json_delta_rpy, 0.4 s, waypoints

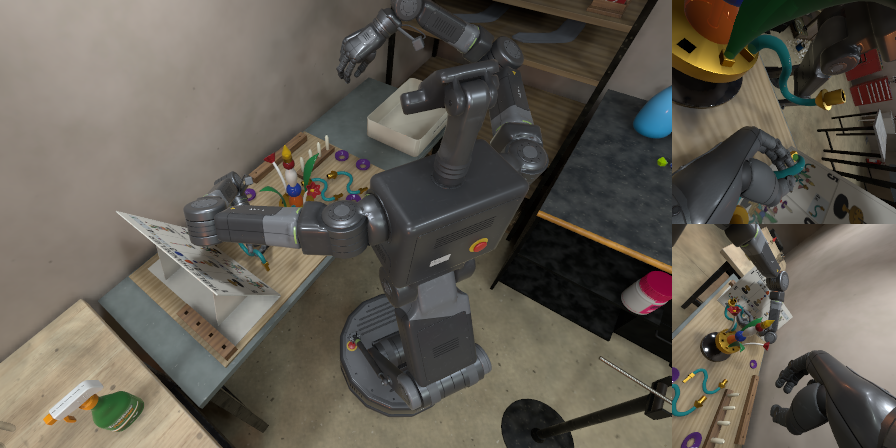R 460 7 1304, 36 17 -92, -23 97 9, 23, tips 15 28 125, 24 65 125, 6 65 125, -10 41 66, -21 39 59. L 242 427 969, -90 40 -16, 20 72 66, 8, tips 15 -36 124, 24 -58 125, 7 -59 126, -10 -41 57, -22 -41 52. Base. Camera -402 386 1876, 56 -19 -80, -38 -92 -4

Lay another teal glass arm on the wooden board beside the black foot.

{"right": {"position": {"x": -0.2, "y": 0.2, "z": -0.3}, "rotation": {"roll": 0.0, "pitch": -0.1, "yaw": 0.0}, "grip": 0.24, "thumb": {"thumb_x": 0.1, "thumb_y": 0.1, "thumb_z": 0.0}, "middle": {"middle_x": 0.0, "middle_y": 0.9, "middle_z": -0.5}, "ring": {"ring_x": 0.0, "ring_y": 0.1, "ring_z": 0.2}, "little": {"little_x": 0.4, "little_y": 0.0, "little_z": 0.0}}, "left": {"position": {"x": 23.9, "y": 28.1, "z": 91.3}, "rotation": {"roll": 5.7, "pitch": -11.9, "yaw": 21.8}, "grip": 0.00, "thumb": {"thumb_x": 2.9, "thumb_y": -27.8, "thumb_z": -11.7}, "index": {"index_x": -2.8, "index_y": 13.0, "index_z": -5.0}, "middle": {"middle_x": -1.5, "middle_y": 15.4, "middle_z": -7.7}, "ring": {"ring_x": -0.5, "ring_y": -2.4, "ring_z": -1.4}, "little": {"little_x": 0.1, "little_y": -0.6, "little_z": -1.3}}, "base": {"forward": 0.0, "left": -0.2, "turn_left": 0.0}}
